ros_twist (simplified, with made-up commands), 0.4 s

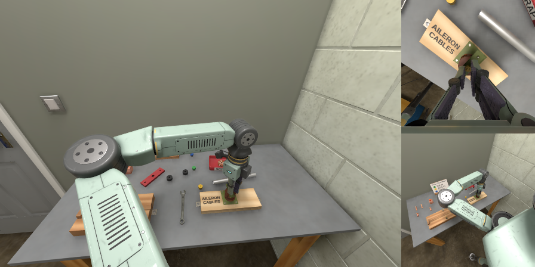R 610 -119 87, 0 0 -100, 72 -69 0, 10. Base. Camera 246 0 548, 86 0 -51, 0 -100 0

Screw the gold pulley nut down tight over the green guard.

twist: {linear: {x: -0.002, y: 0.008, z: 0.001}, angular: {x: 0.00, y: 0.01, z: -2.00}}
gripper: {position: 0.000}
cmd_vel: {linear: {x: 0.000, y: 0.000}, angular: {z: 0.000}}
